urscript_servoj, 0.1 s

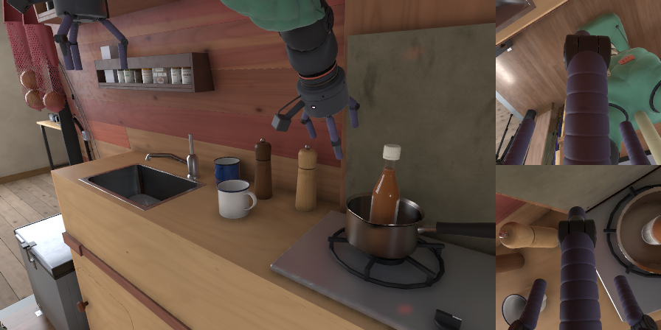R joints 3 11 27 65 -23 41 3, 701 -301 1208, 57 -1 -82, -1 -100 1, 85. L joints -33 11 -3 88 -17 94 33, 413 75 1350, 0 0 -100, 0 -100 0, 102. Torso joints 264. Camera 138 -531 1346, 74 60 -31, 63 -78 -2
servoj([0.0553, 0.1985, 0.4734, 1.1354, -0.3999, 0.7186, 0.0553]) # right
rq_move(42) # right
servoj([-0.5719, 0.2007, -0.0533, 1.5411, -0.2943, 1.6444, 0.5783]) # left
rq_move(0) # left
set_torso([0.264])

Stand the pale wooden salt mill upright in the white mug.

servoj([0.0257, 0.2563, 0.4837, 1.1052, -0.2864, 0.6815, 0.1757]) # right
